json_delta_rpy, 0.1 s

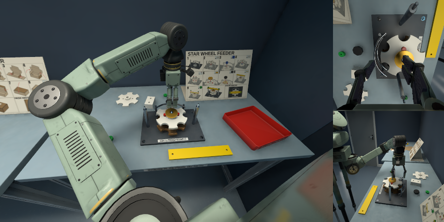R 597 -231 147, 1 -1 -100, -93 36 -1, 69. Base. Head -25 43. Camera 231 -35 461, 66 -31 -69, -43 -90 0

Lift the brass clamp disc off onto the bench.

{"arm": {"position": {"x": -10.1, "y": 3.9, "z": -5.7}, "rotation": {"roll": 0.4, "pitch": -0.3, "yaw": -7.4}}}
